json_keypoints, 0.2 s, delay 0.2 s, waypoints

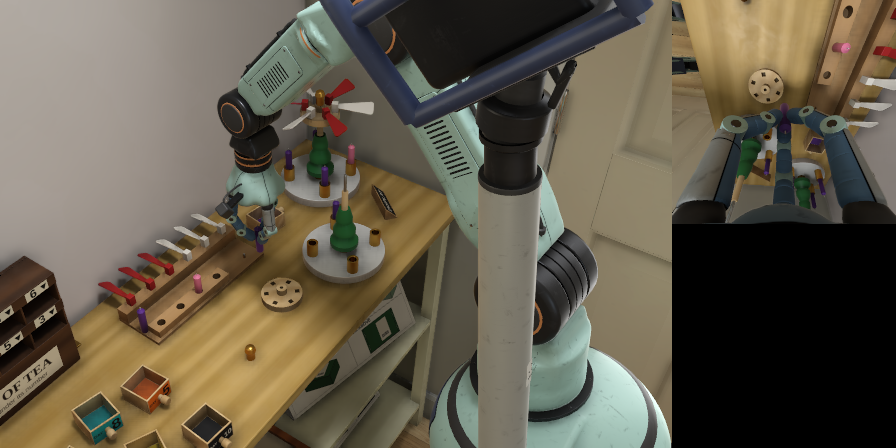R 462 -46 921, -1 1 -100, 91 -41 -1, 6, tips 0 -10 146, 11 6 146, -10 6 146. Base. Camera -197 725 1815, 41 -63 -65, -83 -55 1
{"arm": {"points": [462.4, -46.4, 1041.2, 449.7, -40.4, 921.3, 473.7, -51.1, 921.1], "thumb": [0.0, -10.2, 146.0], "index": [10.6, 6.1, 146.0], "middle": [-9.5, 5.7, 146.0]}, "base": [0.0, 0.0, 0.000]}

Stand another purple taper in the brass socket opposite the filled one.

{"arm": {"points": [393.1, -117.5, 1027.9, 377.3, -106.4, 908.0, 407.1, -128.1, 907.7], "thumb": [0.0, 11.0, 132.6], "index": [-16.0, -9.6, 124.6], "middle": [16.9, -9.7, 124.6]}, "base": [0.0, -0.1, 0.000]}
